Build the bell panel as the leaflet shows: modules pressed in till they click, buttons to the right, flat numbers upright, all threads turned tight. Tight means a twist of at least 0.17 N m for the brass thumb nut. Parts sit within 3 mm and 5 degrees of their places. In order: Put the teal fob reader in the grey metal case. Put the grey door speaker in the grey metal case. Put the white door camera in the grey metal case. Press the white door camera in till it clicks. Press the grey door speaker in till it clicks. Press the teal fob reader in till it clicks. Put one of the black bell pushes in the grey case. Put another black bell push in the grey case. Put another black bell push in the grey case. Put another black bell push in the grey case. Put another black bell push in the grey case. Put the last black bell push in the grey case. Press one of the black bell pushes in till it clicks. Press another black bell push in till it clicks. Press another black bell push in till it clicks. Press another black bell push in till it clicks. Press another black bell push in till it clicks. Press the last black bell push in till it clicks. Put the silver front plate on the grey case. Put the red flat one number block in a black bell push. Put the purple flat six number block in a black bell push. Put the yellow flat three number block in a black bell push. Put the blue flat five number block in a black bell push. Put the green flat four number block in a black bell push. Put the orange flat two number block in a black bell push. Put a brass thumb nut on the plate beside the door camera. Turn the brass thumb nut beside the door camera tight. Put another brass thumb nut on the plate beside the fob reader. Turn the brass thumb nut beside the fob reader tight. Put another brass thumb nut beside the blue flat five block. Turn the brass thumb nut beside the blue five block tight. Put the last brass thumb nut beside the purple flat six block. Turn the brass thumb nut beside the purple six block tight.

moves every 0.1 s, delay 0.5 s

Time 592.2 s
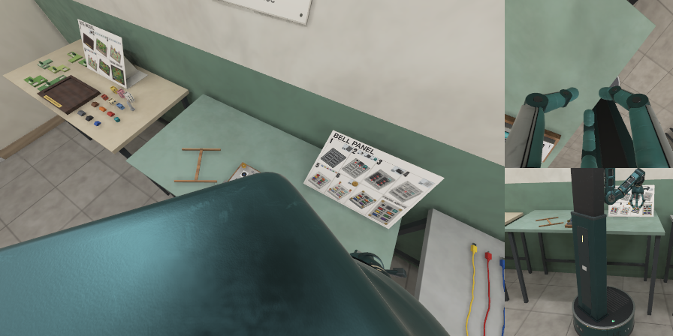C560 R578674248501600500443501418038t500473652i523514653m476514653e510649238 E572560

R502510439499521500500
R499510438499520501500
R499510437499518501500
R498510438499516500500
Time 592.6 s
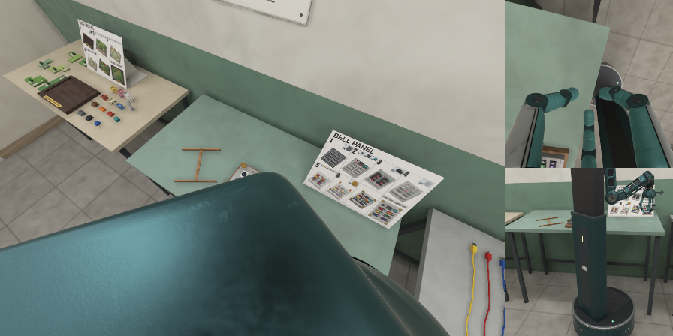C560 R584678224500600501420501441038t500473652i523514653m476514653e515649236 E572560

R498510441499514500500
R498508453499510500500
R499505466498506500500
R500502482498503500500
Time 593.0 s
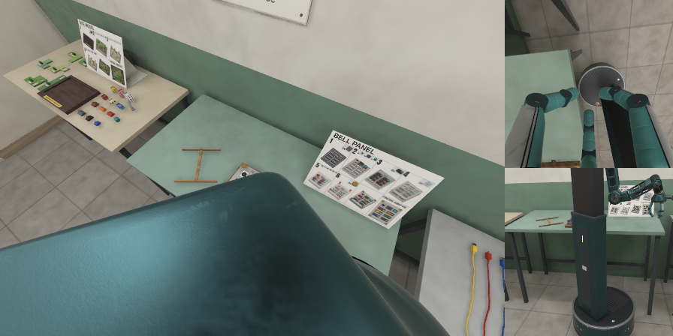C560 R585682199500600501406500467038t500473652i523514653m476514653e520648231 E572560

hold
hold
hold
R500500500
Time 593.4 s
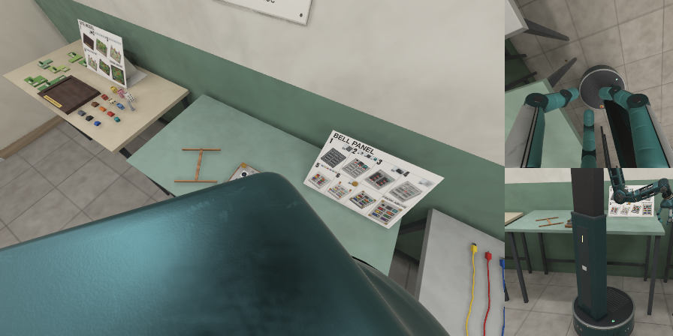C560 R584686176500600502401500486038t500473652i523514653m476514653e526646221 E572560

hold
hold
hold
E498500
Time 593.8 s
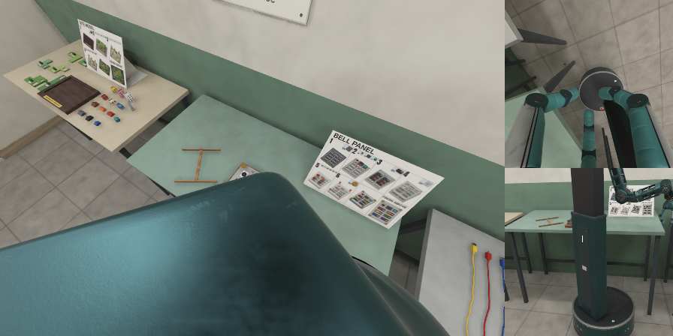C560 R584687171500600500401500488038t500473652i523514653m476514653e527645219 E572560

E486500
E463500
E432501
E399502
E371502
E350503
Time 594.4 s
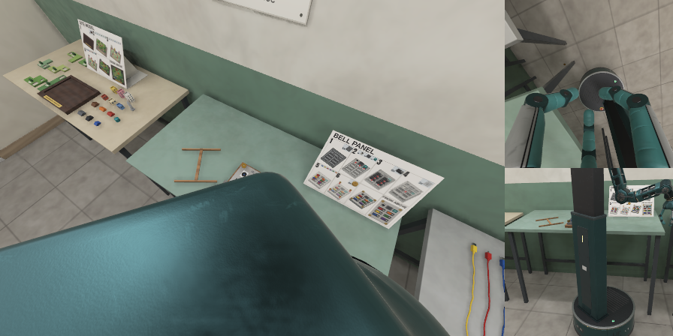C560 R584687171500600500401500488038t500473652i523514653m476514653e527645219 E572560

E338503
E334503
E339503
E354503
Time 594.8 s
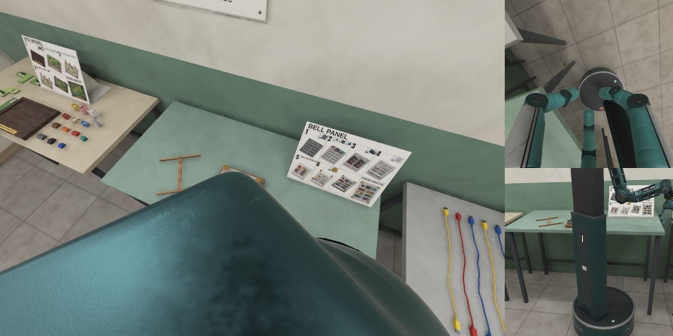C561 R596687191500600500406500466038t500473652i523514653m476514653e529645226 E559560

E376503
E405502
E439501
hold
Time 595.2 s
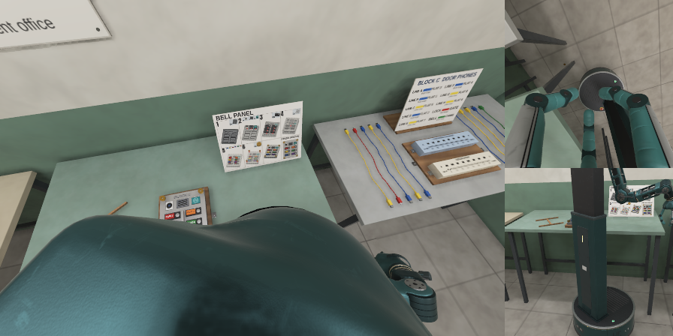C561 R602687258500600500445500416038t500473652i523514653m476514653e528645245 E521561

hold
hold
hold
hold
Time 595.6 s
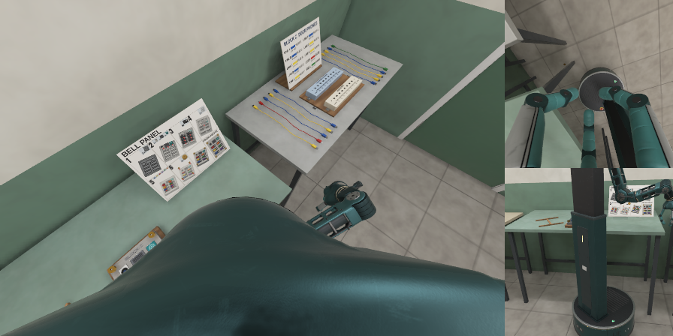C562 R573687309500600500499500400038t500473652i523514653m476514653e518645259 E489562

hold
hold
B500500503
B501500509
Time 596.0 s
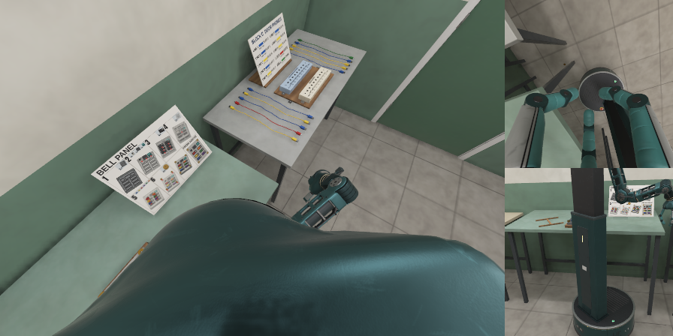C562 R564687317500600500510500400038t500473652i523514653m476514653e515645261 E483562

B502500518
B503500528
R499500501 B504500537
B505500544
B506500551
B507500559
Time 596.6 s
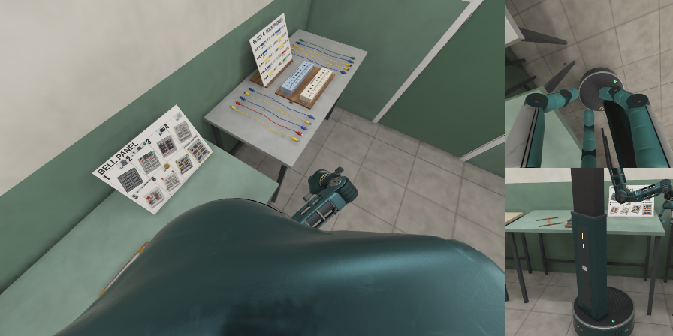C562 R564687317500600500510500400038t500473652i523514653m476514653e515645261 E483562

B508500566
R499500501 B508500571
B509501575
B509501580
